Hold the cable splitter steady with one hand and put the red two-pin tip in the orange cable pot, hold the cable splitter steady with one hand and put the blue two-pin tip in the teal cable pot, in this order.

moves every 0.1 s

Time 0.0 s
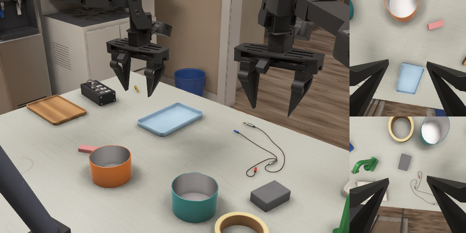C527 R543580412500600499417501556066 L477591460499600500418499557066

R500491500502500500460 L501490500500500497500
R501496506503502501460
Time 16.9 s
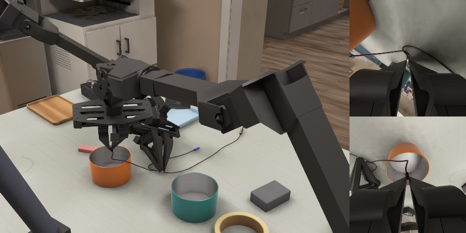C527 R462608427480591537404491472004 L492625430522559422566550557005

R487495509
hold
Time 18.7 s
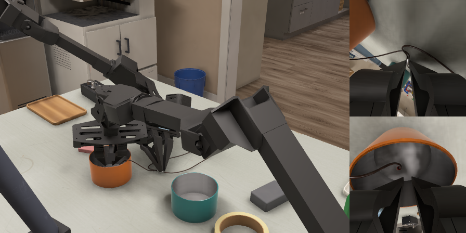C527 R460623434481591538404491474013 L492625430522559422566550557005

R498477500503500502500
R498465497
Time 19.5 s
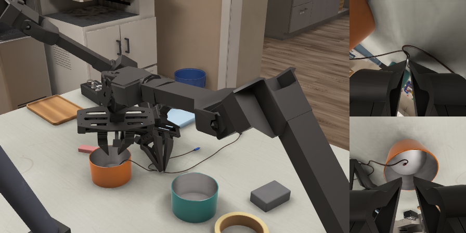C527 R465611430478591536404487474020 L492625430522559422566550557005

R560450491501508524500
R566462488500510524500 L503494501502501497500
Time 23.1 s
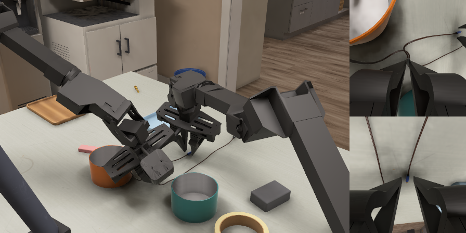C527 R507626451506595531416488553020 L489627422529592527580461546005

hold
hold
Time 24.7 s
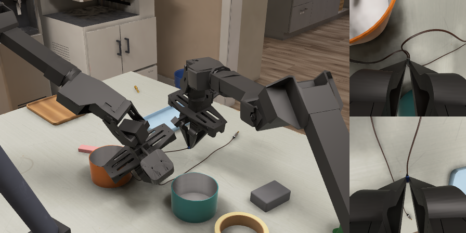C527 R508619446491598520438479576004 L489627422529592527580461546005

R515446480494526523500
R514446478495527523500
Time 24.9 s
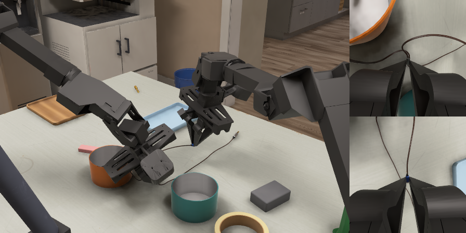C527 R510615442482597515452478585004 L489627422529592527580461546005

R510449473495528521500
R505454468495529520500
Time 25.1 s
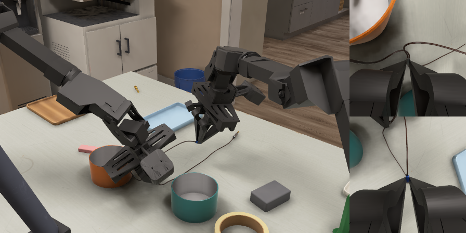C527 R513611438474596513468479593004 L489627422529592527580461546005

R498461461494529518500
R491469455493529516500
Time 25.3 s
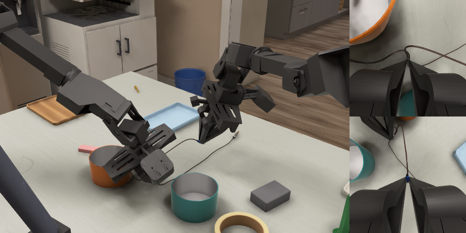C527 R513608432467594512486483597004 L489627422529592527580461546005

R487475451492529513500
R485480449491529510500
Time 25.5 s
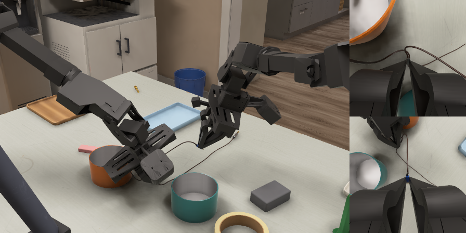C527 R512607424463592511503489599004 L489627422529592527580461546005

R486484452492526507500
R487487456493522504500
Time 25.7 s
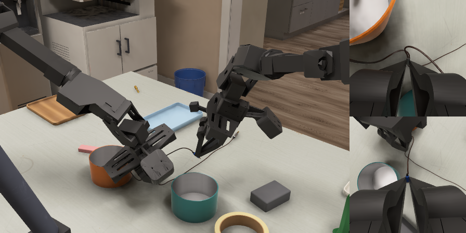C527 R510608416462592510519497598004 L489627422529592527580461546005

R489488463495518502500
R490488469496515501500
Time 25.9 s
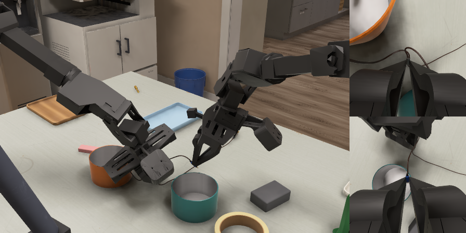C527 R508608410462592509530503595004 L489627422529592527580461546005

R492487477498511501500
R494486484500508501500
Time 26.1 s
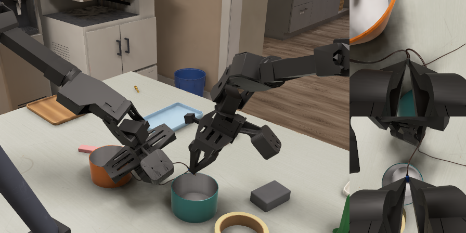C527 R507609405463593508538507592004 L489627422529592527580461546005

R496485491
R498484496503502501500
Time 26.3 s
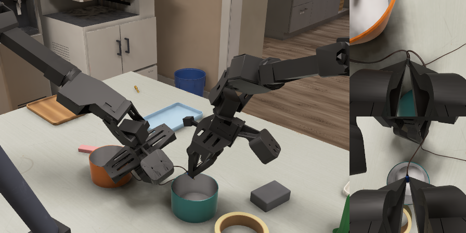C527 R506609403464593507541509591004 L489627422529592527580461546005

hold
hold
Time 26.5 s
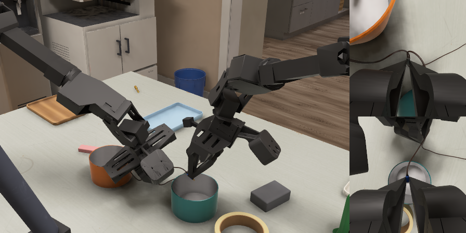C527 R506609403464593507541509591004 L489627422529592527580461546005

R498505498502500501500
R497524495500500500500
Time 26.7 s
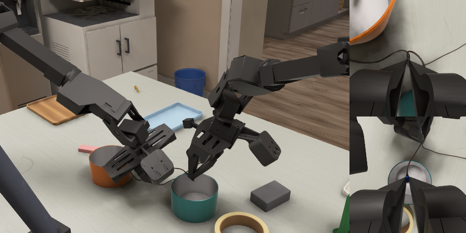C527 R507610402464593507541509591004 L489627422529592527580461546005

R496536494
R495540495499500500500
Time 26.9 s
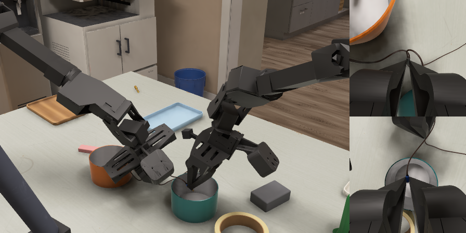C527 R506617401464593507541509591004 L489627422529592527580461546005

R495533497
R496524500500500501508
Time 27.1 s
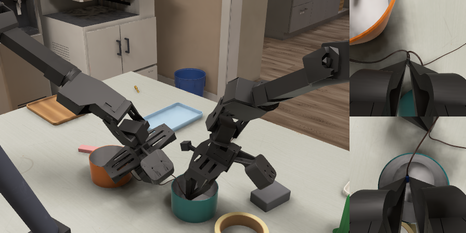C527 R505622401464593507541509591004 L489627422529592527580461546005

R497514501
hold
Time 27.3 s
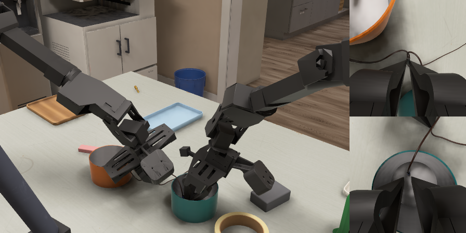C527 R505624401464593507541509591012 L489627422529592527580461546005

L502496498
R499501500
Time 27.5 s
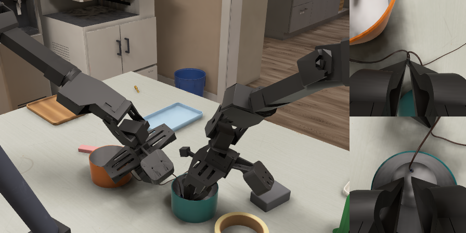C527 R505624401464593507541509591012 L489627422529592527580461546005

hold
hold
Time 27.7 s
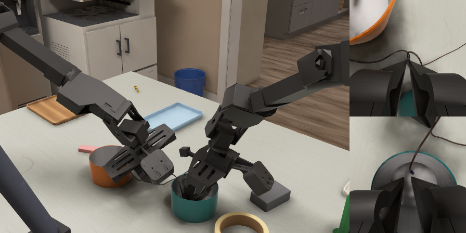C527 R505624401464593507541509591012 L489627422529592527580461546005

hold
hold
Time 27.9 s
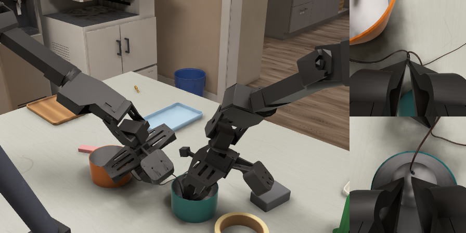C527 R505624401464593507541509591012 L489627422529592527580461546005

hold
hold
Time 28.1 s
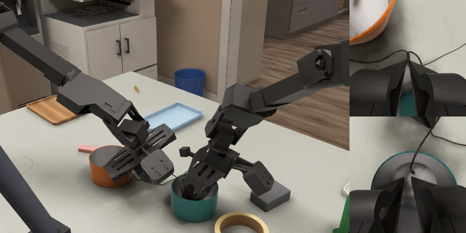C527 R505624401464593507541509591012 L489627422529592527580461546005

hold
hold
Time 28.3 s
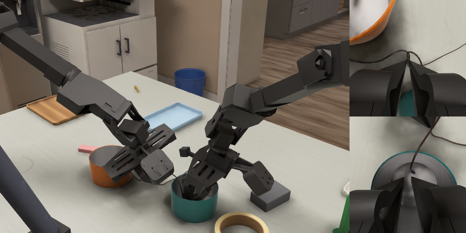C527 R505624401464593507541509591012 L489627422529592527580461546005

R500497500
R500481505502500501500
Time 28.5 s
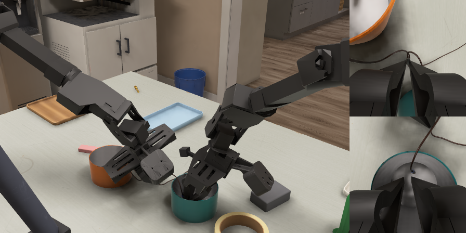C527 R505624401464593507541509591012 L489627422529592527580461546005

R502462508503501502500
R505443507503501503500
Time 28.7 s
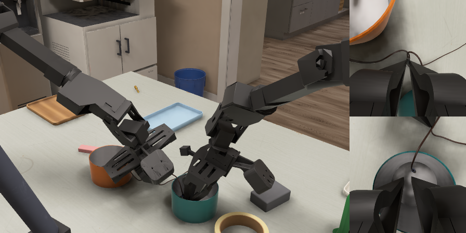C527 R505623401464593505541511591012 L489627422529592527580461546005

R509428501504501504500
R516430484503500503500
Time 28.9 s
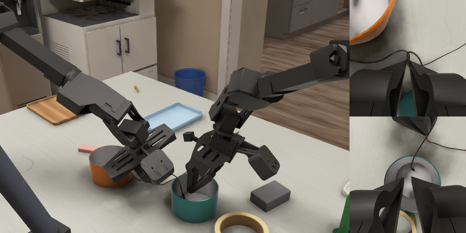C527 R506616401463593505541512590012 L489627422529592527580461546005

R522440467502500501500
R526450455
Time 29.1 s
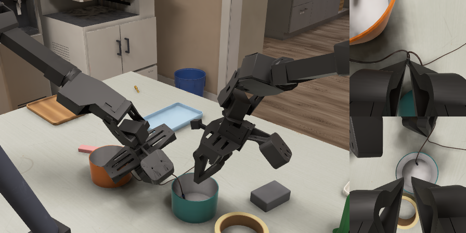C527 R510606395463593504541512590012 L489627422529592527580461546005

R526457452503500499500 L502496498500500499511
R522463460505500500500
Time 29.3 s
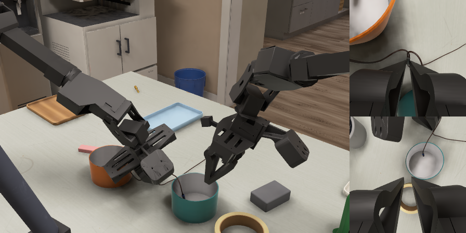C527 R514602389463593504541512590012 L489627422529592527580461546006

R517469470505500500500
R511477482
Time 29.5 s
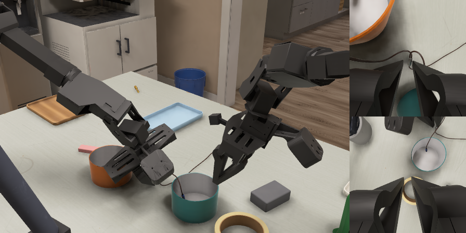C527 R517598383464593506541510591012 L490627422529592527580461546016

L502493497
L502478495498500497500
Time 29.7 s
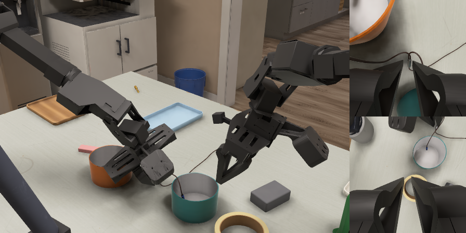C527 R518597382464593506541510591012 L489627422529592527580461546016

L502461494498500495500
L502447499497500494500
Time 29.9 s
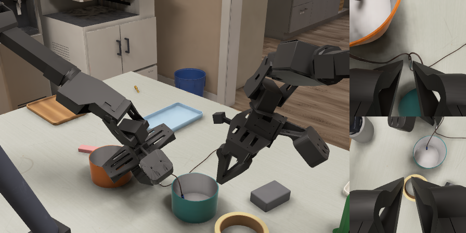C527 R518597382464593506541510591012 L488626421527592527580462546016

L502436507498500493500
L499432520498500494500
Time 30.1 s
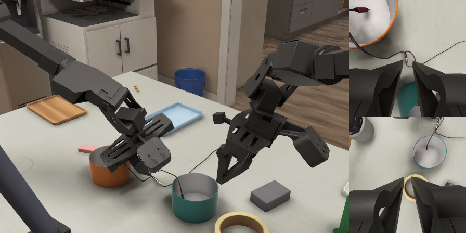C527 R518597382464593506541510591012 L488619422529592527580462546016

L496432532499499496500
L496428541499499495500
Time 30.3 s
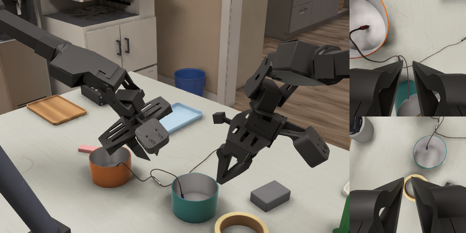C527 R518597382464593506541510591012 L487612427528592527581462545016

L497423546499499494500
L496420549499499492500
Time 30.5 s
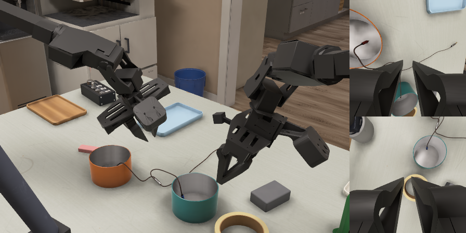C527 R518597382464593506541510591012 L486604434528592527581463545016

L493420549
L481428539499499494500
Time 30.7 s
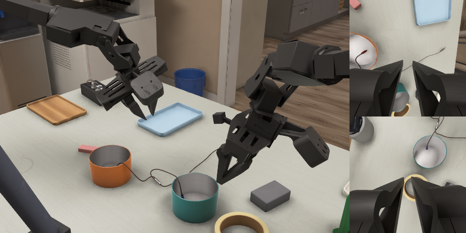C527 R518597382464593506541510591012 L484595442529592527580462545016

L470441524500499496500
L467463495
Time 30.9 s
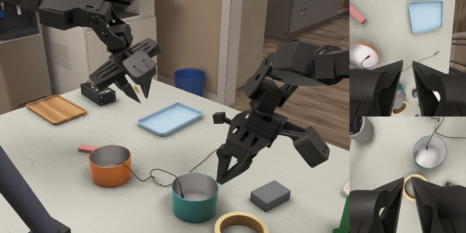C527 R518597382464593506541510591012 L480588445529592527580461546016

L467486470499500496500
L471502454
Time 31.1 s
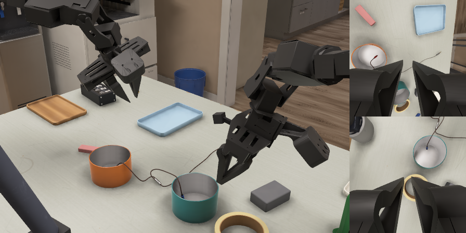C527 R518597382464593506541510591012 L476588442529592527580462547016

L474507450
L479506455
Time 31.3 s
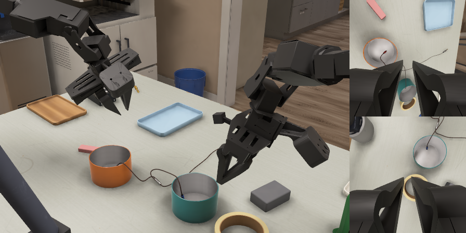C527 R518597382464593506541510591012 L471592433528592527580462547016

L484502462
L488499471
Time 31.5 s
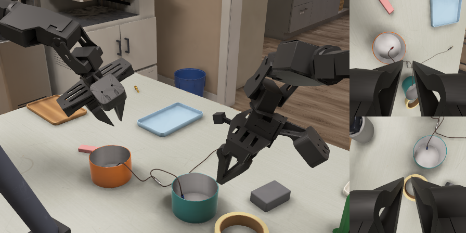C527 R518597382464593506541510591012 L469595427529592527580462547016

L491497479
L494494487
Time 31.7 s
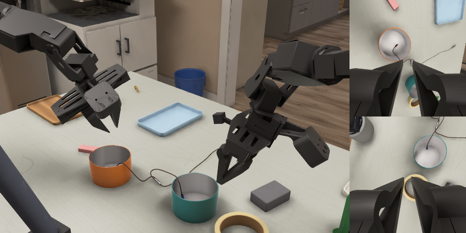C527 R518597382464593506541510591012 L467596424529592527580461546016

hold
L499489497499500497500
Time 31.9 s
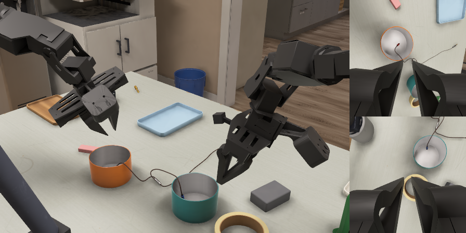C527 R518597382464593506541510591012 L467597423529592527580461546016

hold
hold
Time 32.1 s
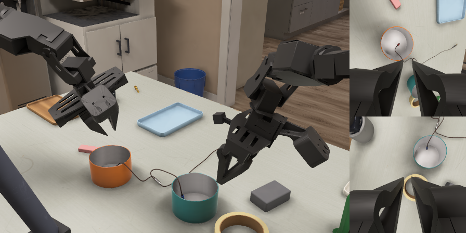C527 R518597382464593506541510591012 L467597423529592527580461546016

hold
hold
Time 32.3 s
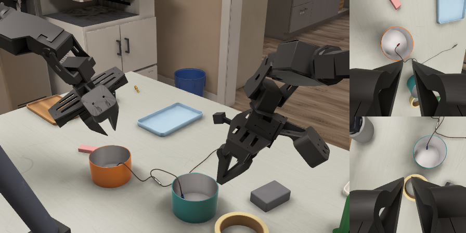C527 R518597382464593506541510591012 L467597423529592527580461546016

hold
hold
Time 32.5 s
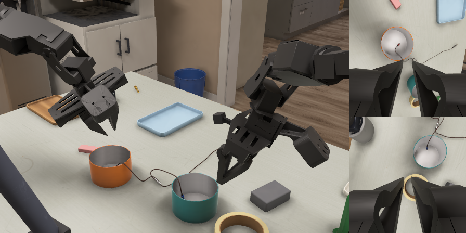C527 R518597382464593506541510591012 L467597423529592527580461546016

hold
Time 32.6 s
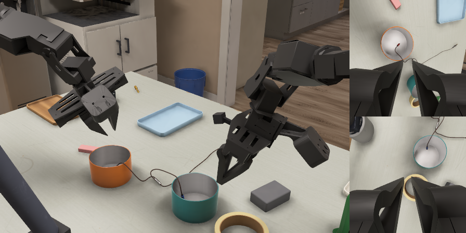C527 R518597382464593506541510591012 L467597423529592527580461546016

hold
hold
hold
R500490499
done
